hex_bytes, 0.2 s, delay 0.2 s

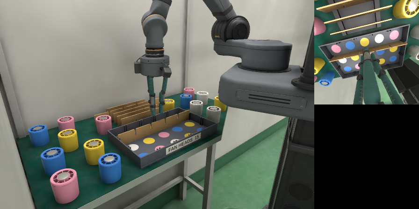R -10 300 721, 0 100 0, 37 0 93, 24. Base. Camera 389, 0 36 93, 100 1 0

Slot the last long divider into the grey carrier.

A009227FA8067F87FEC7A800800800
